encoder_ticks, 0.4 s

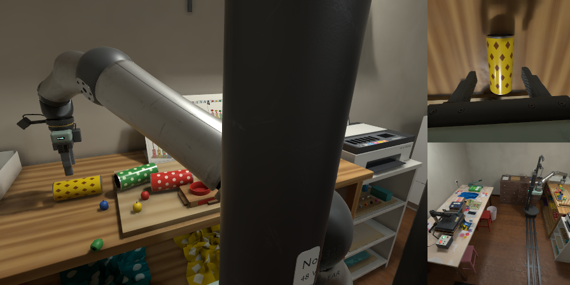R joints -40 58 -26 51 22 75 109, 642 340 110, 0 0 -100, 100 2 0, 75. Torso joints 468. Base. Camera -148 221 419, 86 -40 -33, -42 -91 1
1592,2708,1755,2624,2300,2906,3283,75,468,0,0,2048

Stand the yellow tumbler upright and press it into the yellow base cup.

1592,2756,1758,2576,2314,2899,3335,75,468,0,0,2048
